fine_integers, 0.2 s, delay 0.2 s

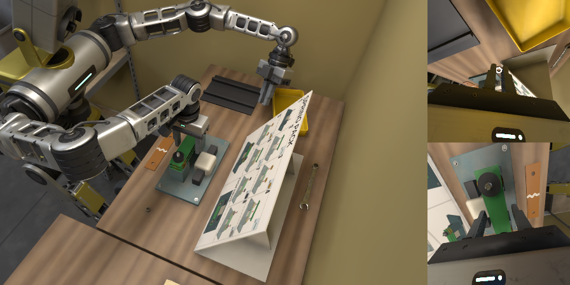R 421 4 91, 0 -3 -100, -100 4 0, 54. L 576 265 96, -8 -49 -87, 82 -53 23, 12. Base. Camera 686 -518 823, -21 59 -78, 93 36 2
42091,403,9088,21642,-22499,337,5429,57614,26541,9646,23939,12228,-4230,1226,0,0,0

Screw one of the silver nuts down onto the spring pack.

42035,270,12599,21811,-22380,293,2629,57611,26542,9654,23938,12229,-4231,25,-5,0,-3
